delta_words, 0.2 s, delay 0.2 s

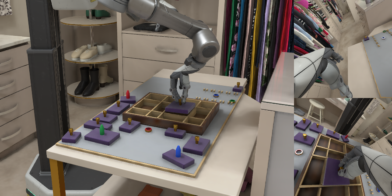R 127 479 1254, 6 99 -9, -66 11 74, 10, tips 17 41 136, 26 64 135, 6 69 136, -11 43 71. L 109 321 1820, 0 100 0, -100 0 0, 104, tips 9 10 133, 25 -112 135, 6 -113 135, -11 -113 131. Base. Camera 563, 0 35 94, 100 0 0

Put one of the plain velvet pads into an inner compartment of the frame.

R left 1 down 6 away 3 tipaway 2 tipleft 1 close 10t502508498i498492497r500500500 L right 0 tipaway 0 B500500500
